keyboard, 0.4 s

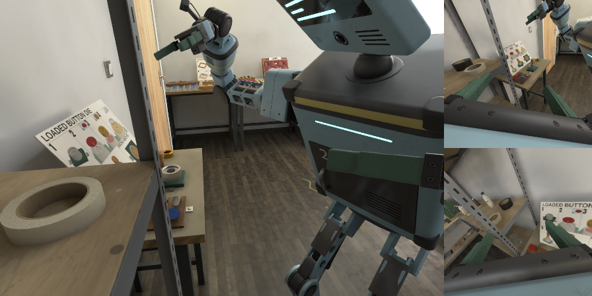R -139 14 690, -61 34 -71, -70 19 69, 110. L 151 135 244, -70 16 69, 68 42 60, 110. Base. Camera 449, -2 40 92, 100 5 0

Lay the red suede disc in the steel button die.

B -3 8 2.9
